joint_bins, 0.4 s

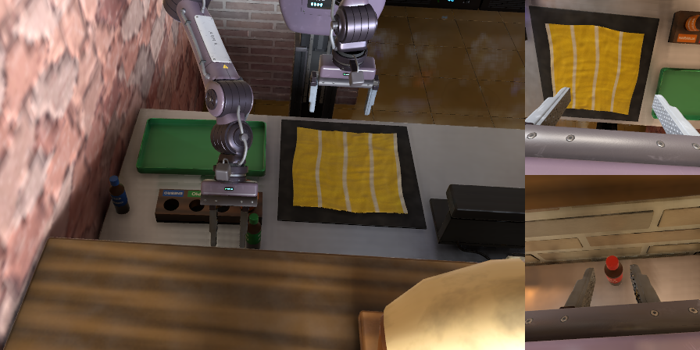R joints 100 26 -118 59 -37 -7 -53, 800 -215 138, 71 2 -71, 2 -100 -1, 46. L joints 135 2 -123 81 -68 48 165, 512 5 258, 0 0 -100, 0 -100 0, 110. Torso joints 771. Base. Camera 1371 -138 991, -66 -2 -75, -5 100 3

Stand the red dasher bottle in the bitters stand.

122 121 127 114 131 133 125 107 128 128 128 128 128 128 128 255 128 128 128 128
